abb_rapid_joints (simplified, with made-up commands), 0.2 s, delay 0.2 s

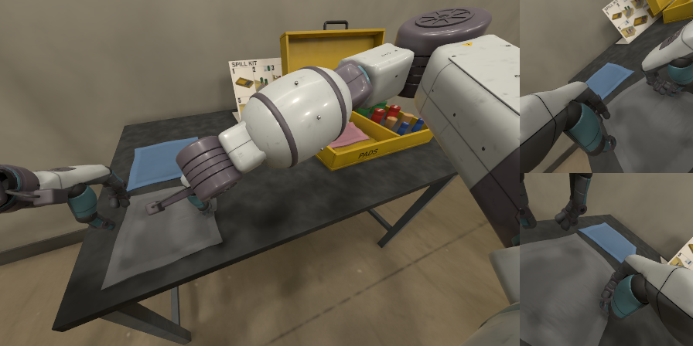R joints -39 145 69 134 51 -74 98, 603 1 21, 1 0 -100, 99 16 1, 0, tips 23 50 151, 27 69 153, 8 62 154. L joints 130 68 -90 138 61 -70 60, 609 190 91, 3 0 -100, -97 25 -3, 39, tips 21 -28 153, 30 -88 155, 6 -88 154. Torso joints 277. Base. Head -22 42. Camera 256 -31 433, 69 -28 -67, -37 -93 0
T_ROB_R: MoveAbsJ [-39.1,144.6,68.6,133.6,51.0,-74.3,97.9], v10, fine, tool0;
T_ROB_R: g_MoveTo 0.0;
T_ROB_R: Set_thumb [22.7,49.6,151.3];
T_ROB_R: Set_index [26.9,68.8,153.2];
T_ROB_R: Set_middle [7.7,61.9,154.3];
T_ROB_L: MoveAbsJ [130.2,68.1,-90.2,137.8,60.6,-70.2,60.5], v10, fine, tool0;
T_ROB_L: g_MoveTo 39.2;
T_ROB_L: Set_thumb [20.9,-28.1,153.5];
T_ROB_L: Set_index [29.7,-87.6,154.5];
T_ROB_L: Set_middle [5.8,-87.8,154.4];
Set_torso [277.0];
Set_base [0.0,0.0,0.0];
Set_head [-22.0,42.1];

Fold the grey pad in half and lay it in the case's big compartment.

T_ROB_R: MoveAbsJ [-38.9,144.5,68.7,133.6,51.5,-74.2,97.8], v10, fine, tool0;
T_ROB_R: Set_thumb [25.9,77.8,138.2];
T_ROB_R: Set_index [28.5,49.1,144.6];
T_ROB_R: Set_middle [7.2,49.6,147.6];
T_ROB_L: Set_thumb [21.2,-28.3,153.5];
T_ROB_L: Set_index [29.6,-87.7,154.5];
T_ROB_L: Set_middle [5.9,-87.9,154.4];
Set_base [0.0,-0.3,0.0];
Set_head [-21.9,42.1];
